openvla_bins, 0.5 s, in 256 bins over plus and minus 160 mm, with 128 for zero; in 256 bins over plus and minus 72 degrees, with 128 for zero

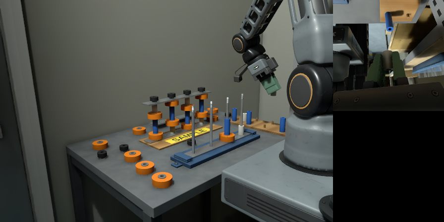R 362 -77 921, 47 88 -9, 57 -22 79, 17. Base. Camera 1182, -3 -97 -25

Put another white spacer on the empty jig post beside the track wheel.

49 120 81 128 140 131 1 128 128 128
